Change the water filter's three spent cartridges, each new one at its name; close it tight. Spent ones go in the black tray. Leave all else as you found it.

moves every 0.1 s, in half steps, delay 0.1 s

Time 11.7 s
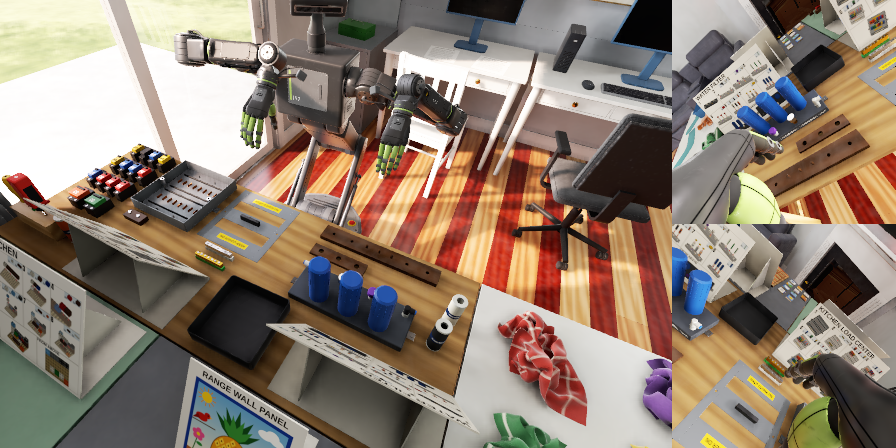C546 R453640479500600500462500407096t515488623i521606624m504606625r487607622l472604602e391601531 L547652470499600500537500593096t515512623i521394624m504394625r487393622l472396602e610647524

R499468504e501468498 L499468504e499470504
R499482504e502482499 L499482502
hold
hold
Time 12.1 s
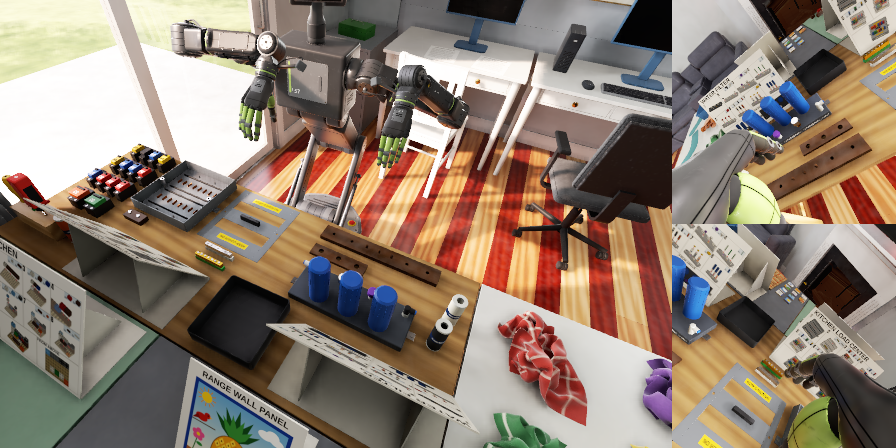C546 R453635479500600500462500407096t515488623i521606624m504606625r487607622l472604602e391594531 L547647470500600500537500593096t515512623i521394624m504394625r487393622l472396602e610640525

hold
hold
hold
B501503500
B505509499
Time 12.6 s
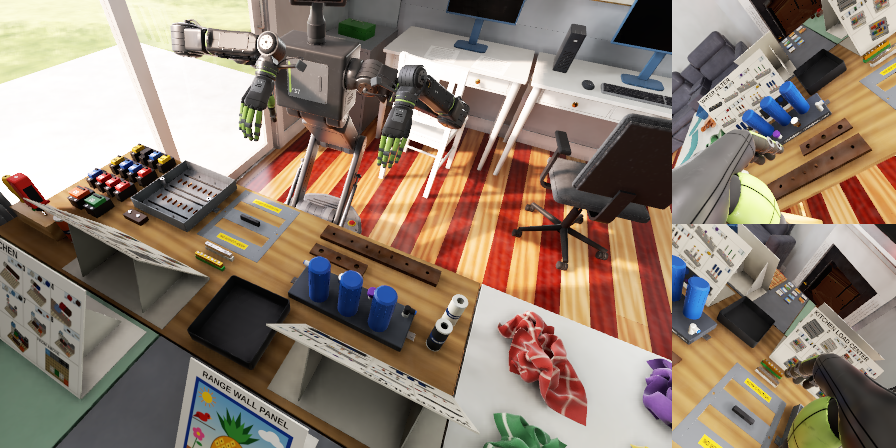C546 R453635479500600500462500407096t515488623i521606624m504606625r487607622l472604602e391594531 L547647470500600500537500593096t515512623i521394624m504394625r487393622l472396602e610640524

B510517497
L503500497 B514525496
B518533495
B522539495
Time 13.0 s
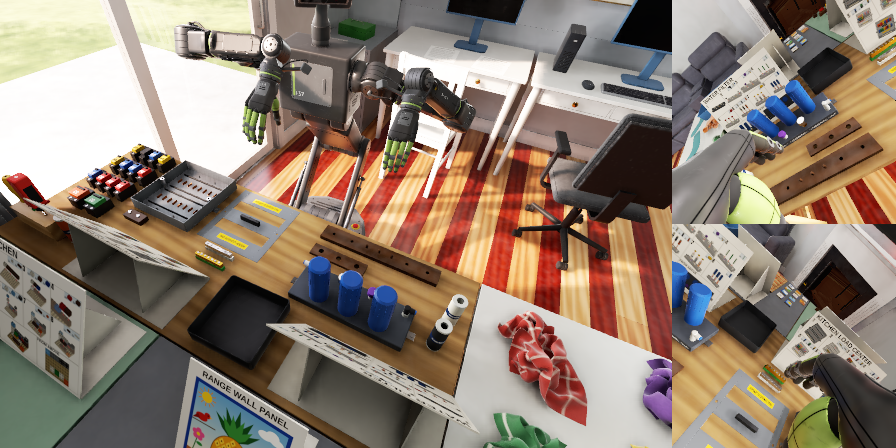C546 R458634473500600500462500408096t515488623i521606624m504606625r487607622l472604602e396594526 L552647463500600500538500592096t515512623i521394624m504394625r487393622l472396602e615641518

B526545494
B529550493
B531554492
B532556492
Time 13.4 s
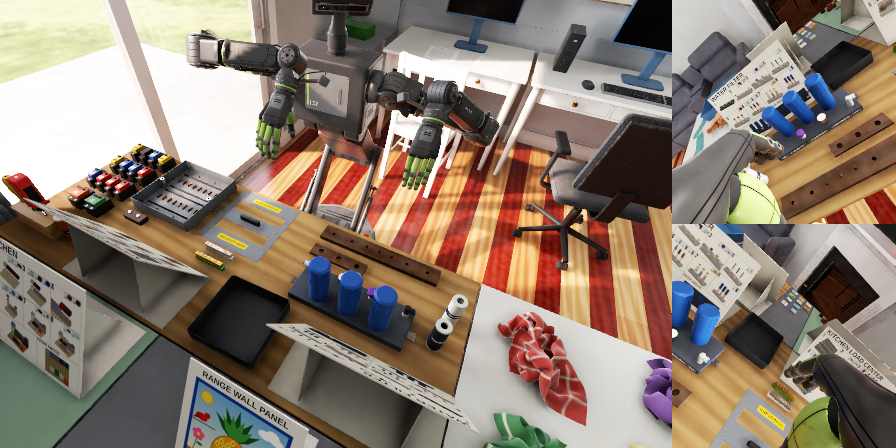C546 R471635454500600500460500408096t515488623i521606624m504606625r487607622l472604602e408594510 L564647442500600500540500592096t515512623i521394624m504394625r487393622l472396602e627640498

B532557492
B532558492
B532557492
B532555492
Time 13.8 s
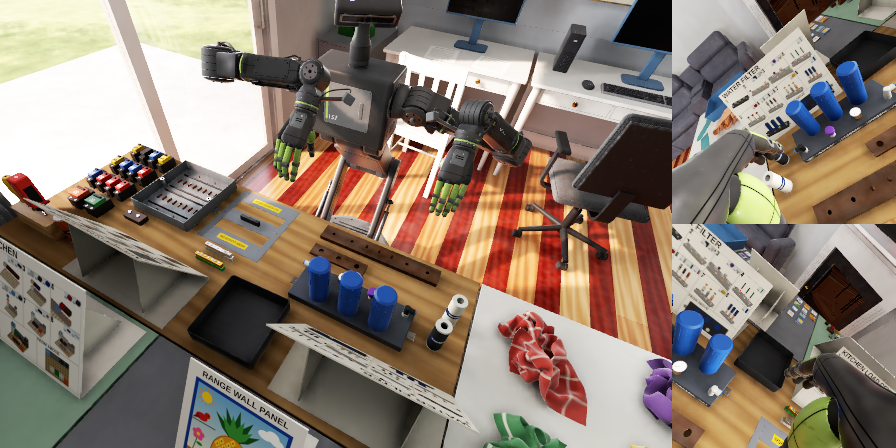C546 R486635432500600500457500410096t515488623i521606624m504606625r487607622l472604602e424594489 L579647417500600501542500591096t515512623i521394624m504394625r487393622l472396602e643640472

B530552492
B527548493
B524543494
B521537495
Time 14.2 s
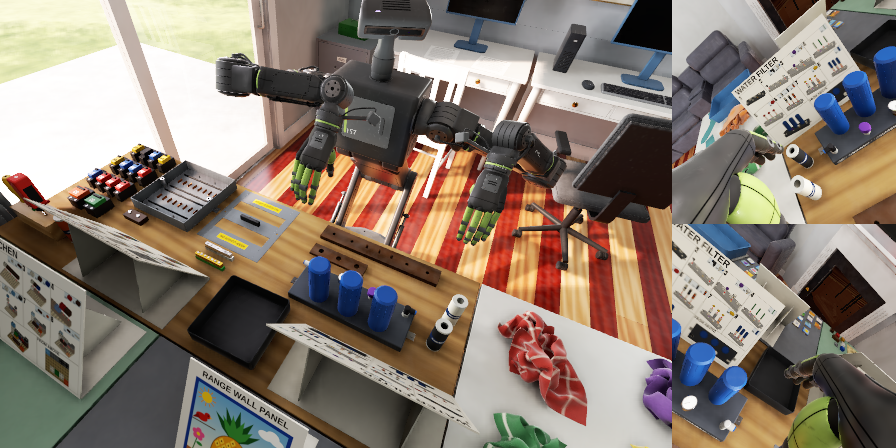C546 R498635411500600500455500410096t515488623i521606624m504606625r487607622l472604602e438594470 L591647395500600501544500590096t515512623i521394624m504394625r487393622l472396602e657640447

B517530495
B513522496
B508515498
B504507500
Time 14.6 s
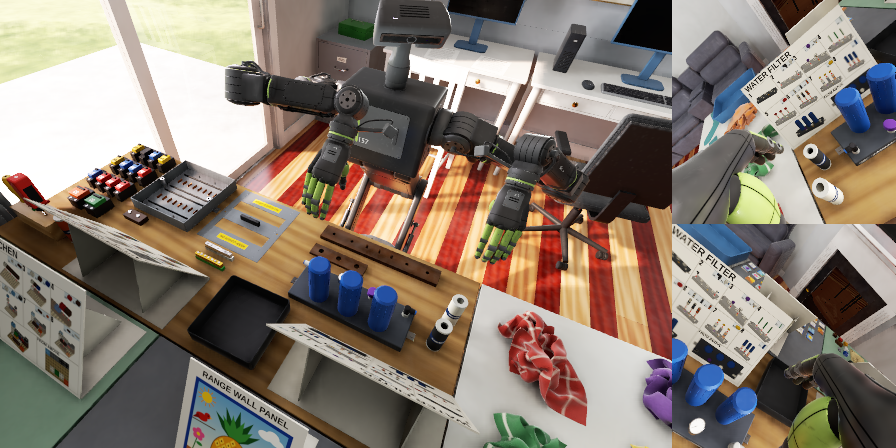C546 R505635400500600500454500411096t515488623i521606624m504606625r487607622l472604602e446594459 L598647383499600501545500589096t515512623i521394624m504394625r487393622l472396602e665640432

hold
hold
hold
hold
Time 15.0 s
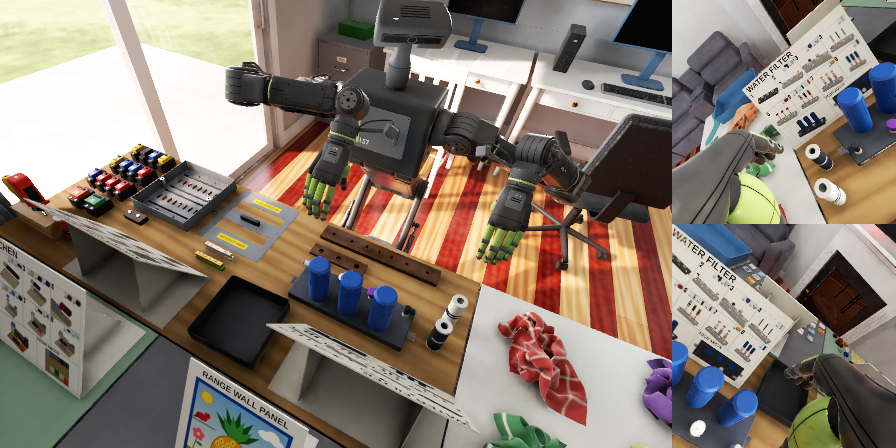C546 R505634400500600500454500411096t515488623i521606624m504606625r487607622l472604602e448594457 L598647383500600500545500589096t515512623i521394624m504394625r487393622l472396602e666640430

hold
hold
hold
hold
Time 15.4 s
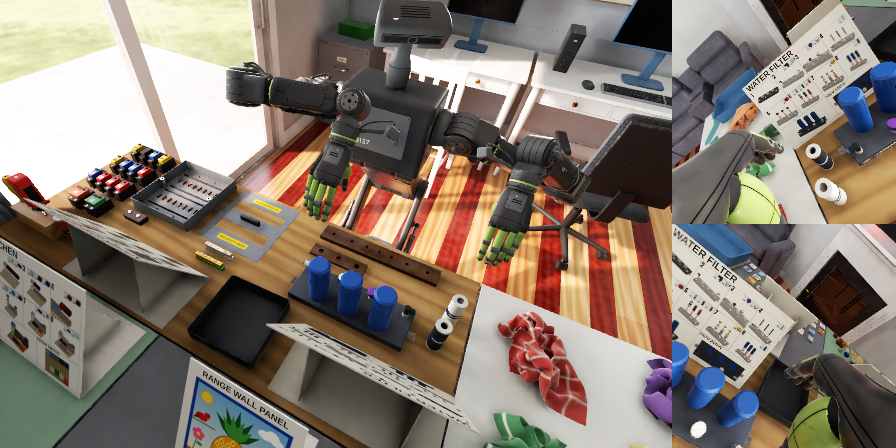C546 R506635400500600500454500411096t515488623i521606624m504606625r487607622l472604602e448594457 L598647382500600501545500589096t515512623i521394624m504394625r487393622l472396602e666640431

hold
L499498502e493516494
Le489524489
Le485528486
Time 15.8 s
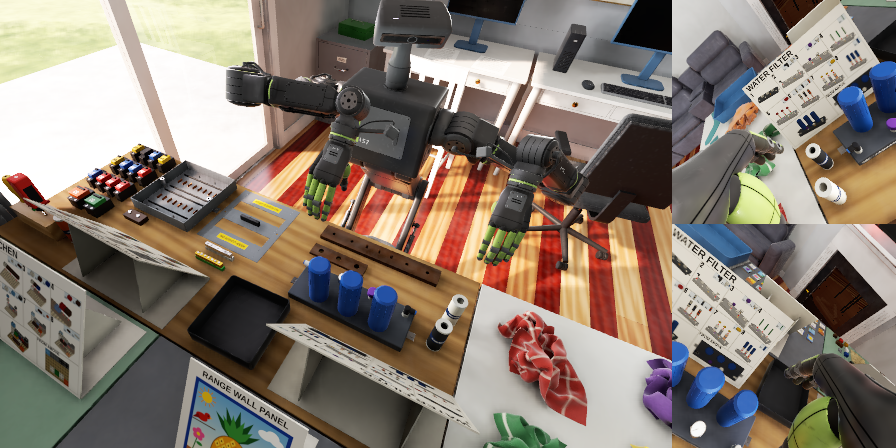C546 R505635400500600500454500411096t515488623i521606624m504606625r487607622l472604602e448594457 L598647382500600500545500589096t515512623i521394624m504394625r487393622l472396602e666641430

L499498502e482528483
Le480530482
Le480532482
R499498502 Le476532479
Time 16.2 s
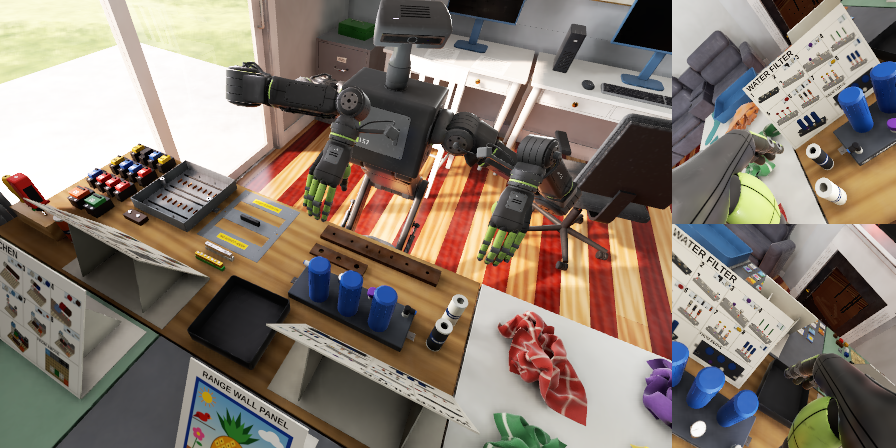C546 R505635400500600500454500411096t515488623i521606624m504606625r487607622l472604602e448594457 L598647382499600501545500589096t515512623i521394624m504394625r487393622l472396602e662647426

L501498502e471534478
Le467534477
Le463534474
R490496508500502500500t500511501i500489501m500488500r500488500l500491504 L486494505500510500500t500489501i500511501m500512500r500512500l500509504
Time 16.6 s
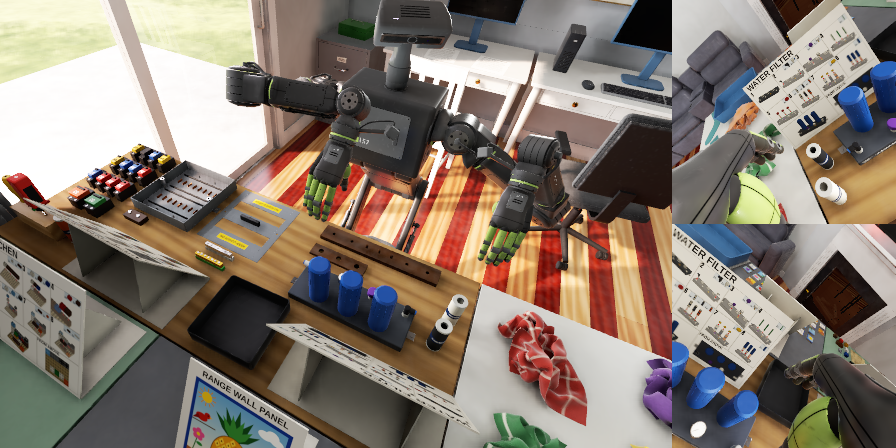C546 R506635400500600500454500411096t515488623i521606624m504606625r487607622l472604602e448594457 L598647382499600500546500589096t515512623i521394624m504394625r487393622l472396602e656655422

R471488517500508500500 L465488505499530498500e505478489
R449488530500516500500t500513501i500487501m500488500r500489500l500493504 L441490505499552498500i500512500m500512500r500512500l500507504e511462489
R427496541500522500500t500512500i500489500m500488500r500489500l501493503 L416500507500572500500t500495500i500504500m500505500l500504502
R414504544500524500500t500502500i500499500m500499500r500494500l501493503 L401508505499584502500t500495500m500501500r500503500
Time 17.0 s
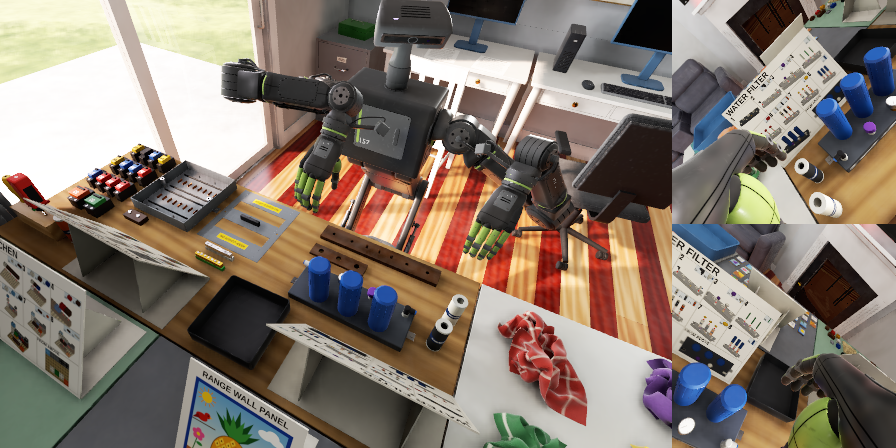C546 R498633404500600500447500415077t515501624i521592626m504593625r488594622l472596606e444594460 L589646382501600500569499572079t515501624i521407625m504407625r487406622l472404606e655652418

R412510543500524500500t500511500i500496500m500497500r500494500l501493502e453502562 L400512505499586502500t500487501i500505501m500503500e464484449
R414512544500524500500t500505500i500497500m500495500r500495500l500494501e459492570 L402514503499586502500t500499500i500501500m500501500e425516431
R411514547500524500500t500504500i500497500m500495500e458500572 L396518504501590502500l501501500e400528424
R411516549500524500500t500501500i500497500m500495500 L393520505501590502500
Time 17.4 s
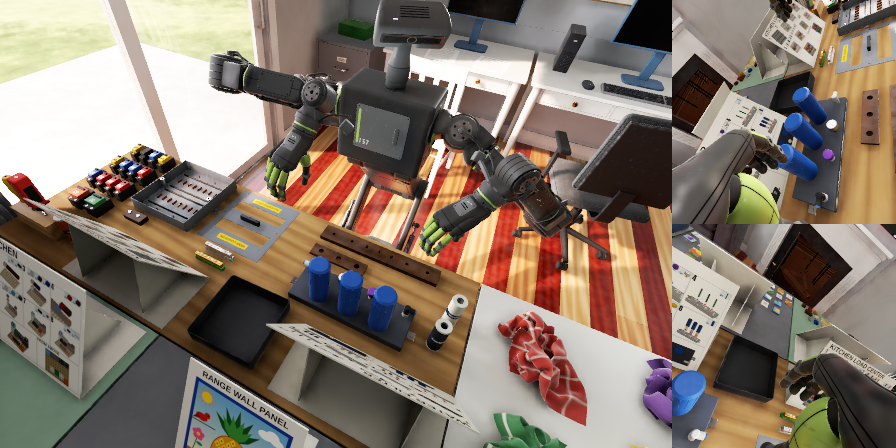C546 R478636413500600499432500427062t515510625i521586626m504587625r488585622l473586609e434594474 L567649383501600500599499515069t515494625i521410626m504409625r488408622l472407608e646648406

R409518548502526501500t500506500i500498500m500499500 L393520507499592502500l501501501e386510437
R409518548502526501500t501519498i500491499m500496499 L395522507499592502500l500501501e393484443
R411518549499526502500t500501500i500500499m500499500 L397522506499590502500e393470451
R411520549499526502500t500494500i500501500 L397524506499592502500l500499500e387458458
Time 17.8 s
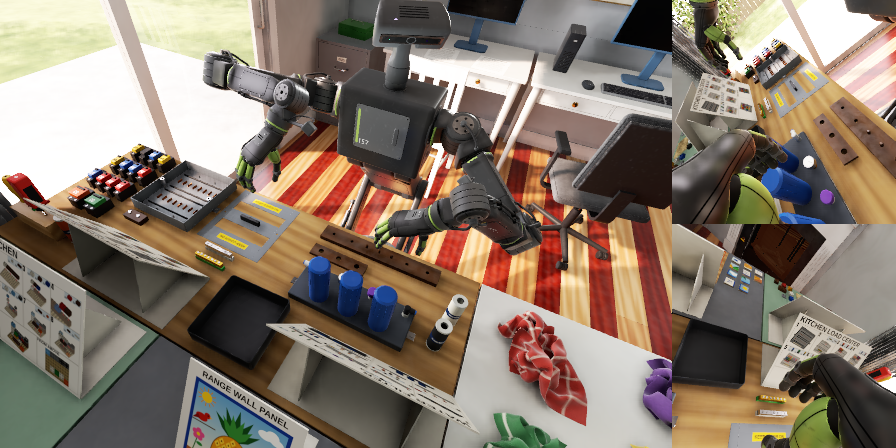C546 R458640423501600500419500441047t516520624i521581625m504583625r488584622l473586609e425599490 L544655383501600501585500448074t515498624i521409626m504409625r488408622l473408608e622650392

R411522547502526501500i500503500 L397526506499592502500e381440465
R411524547502526501500 L398528504499590502500e374426475
R411526547499526502500 L400530505499590502500e362418490
R415526546499526502500 L403532506499590502500e350424512
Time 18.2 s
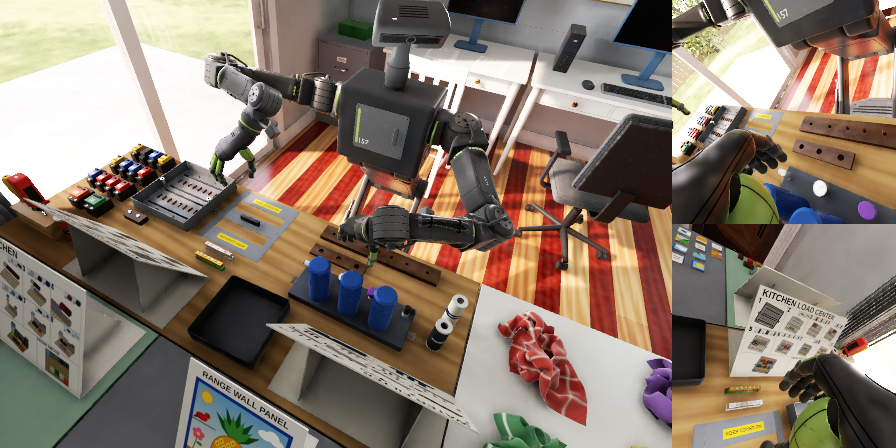C546 R438646432500600500409500458058t515511624i521583625m504584625r488584622l473586609e420605505 L521661384501600501531500405074t515498624i521409626m504409625r488408622l473408608e595637384

R423526542500524500500 L410532503498584501500e346432534
R433528536500520500500 L421532502497574503500
R451528528501516502500e502514523 L442530501499560504500e375472560
R470524519501512502500e500510516 L464528503499546502500e407472554
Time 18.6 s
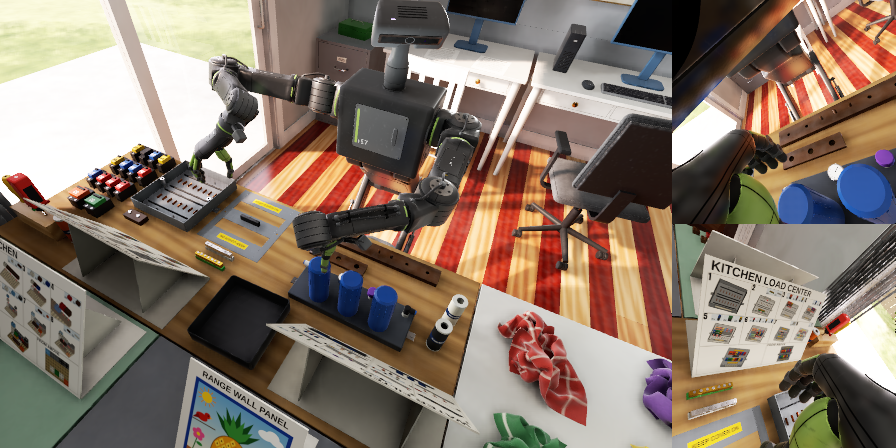C546 R421653441501600500403501474058t515511624i521583625m504584625r488584622l473586609e419612518 L501668385500600501472501404074t515498624i521409626m504409625r488408622l473408608e562624390

R487510509499508502500 L486514498498524501500e446480533
L498504499e480496513
hold
hold
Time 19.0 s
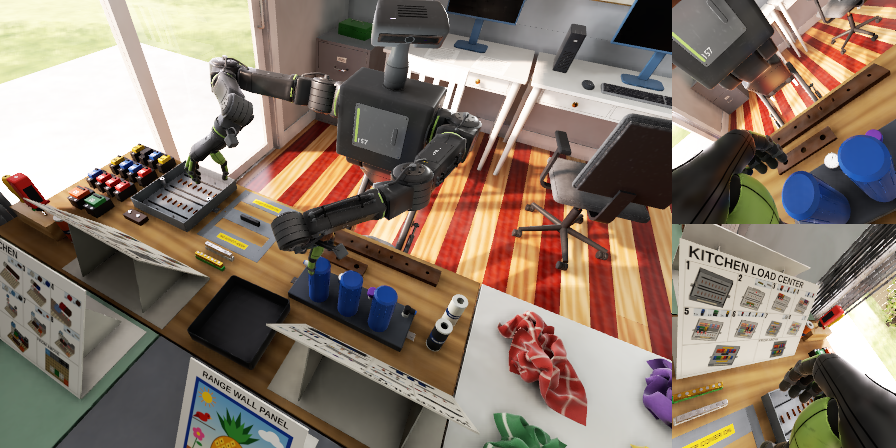C546 R418655442500600500402500479058t515511624i521583625m504584625r488584622l473586609e419614520 L498671385500600500457500410074t515498624i521409626m504409625r488408622l473408608e549620397

hold
hold
R504496501 L505498503
L505496503
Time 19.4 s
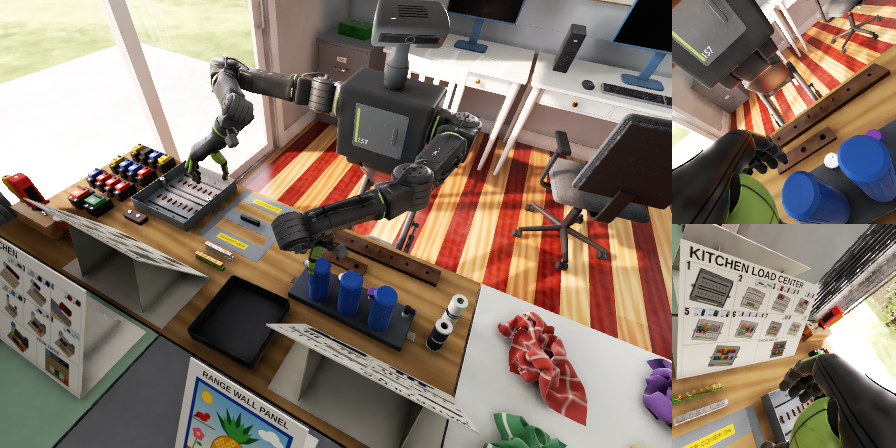C546 R418655442500600500402500479058t515511624i521583625m504584625r488584622l473586609e419614520 L498671385500600500457500410074t515498624i521409626m504409625r488408622l473408608e549620397

L506496502
R504496501
hold
hold
L503514505
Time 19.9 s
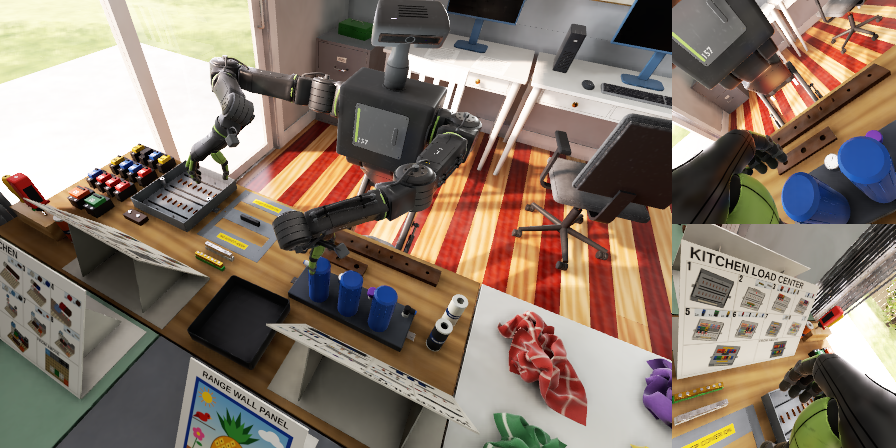C546 R419655442500600500402500479058t515511624i521583625m504584625r488584622l473586609e419613520 L498671385500600500457500410074t515498624i521409626m504409625r488408622l473408608e550620396

L504538507500502500500
L505552505
L503552503
L503536503
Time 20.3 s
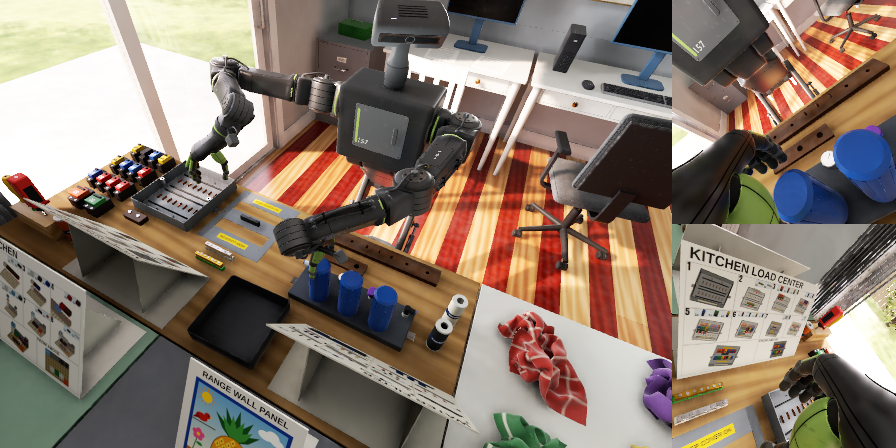C546 R419655442500600500402500479058t515511624i521583625m504584625r488584622l473586609e419613520 L498678386500600500457500410074t515498624i521409626m504409625r488408622l473408608e550624396

L504514501
hold
hold
hold
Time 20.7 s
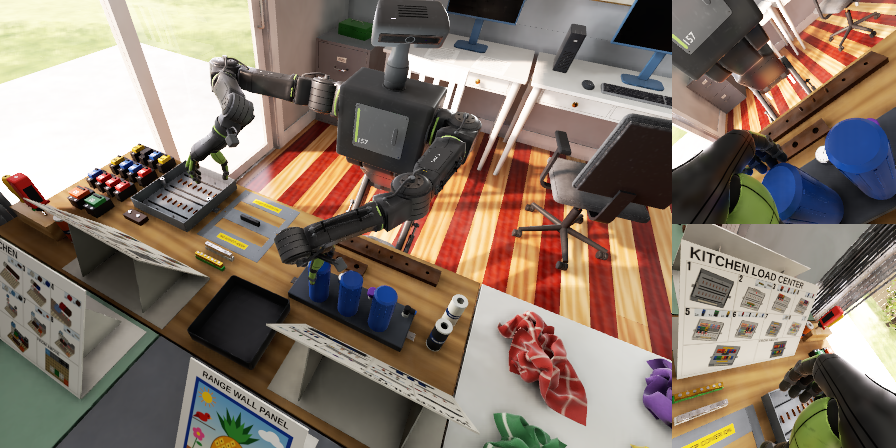C546 R419655442500600500402500479058t515511624i521583625m504584625r488584622l473586609e419613520 L499683386500600500457500410074t515498624i521409626m504409625r488408622l473408608e550626396

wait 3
L504496501
hold
hold
Lt500498500i500501500m500501500r500501500l500501501
Lt500495500i500504500m500505500r500505500l500505501
Lt500495500i500505500l500504501
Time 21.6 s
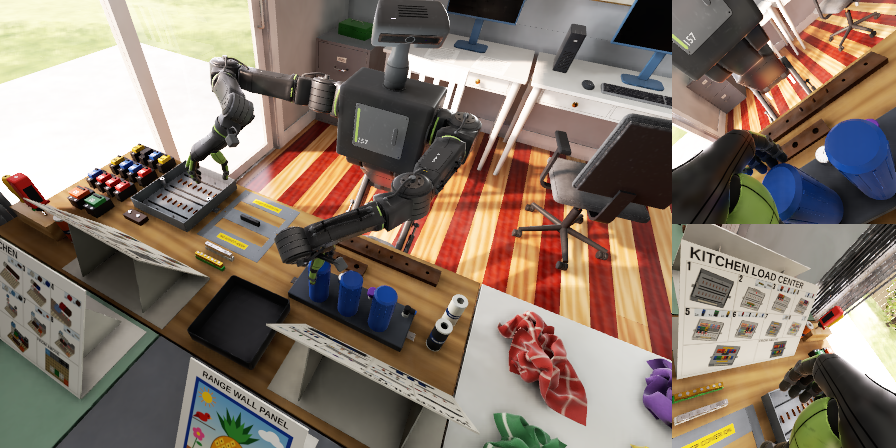C546 R419655442500600500402500479058t515511624i521583625m504584625r488584622l473586609e419613520 L499683386500600500457500410073t515497624i521409625m504409625r488408622l473408608e550626396

Lt500495500m500505500r500505500l500506501
Lt500495500i500505500m500505500r500505500l500506500
Lt500495500i500505500m500505500r500505500
Lt500495500i500505500m500505500r500505500l500504500
